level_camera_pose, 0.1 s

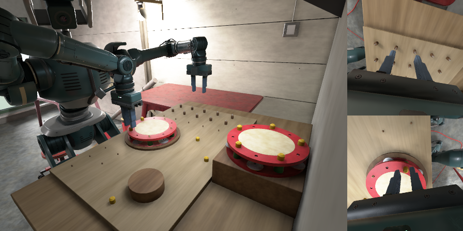R -174 292 625, 0 100 0, -80 0 60, 23. L 111 256 898, 0 100 0, 80 0 -60, 46. Base. Camera 376, -2 40 92, 100 5 0
R457573406500600500420500560023 L528564475500600500580500440046 B500500500

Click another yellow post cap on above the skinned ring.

R457572400500600500420500560026
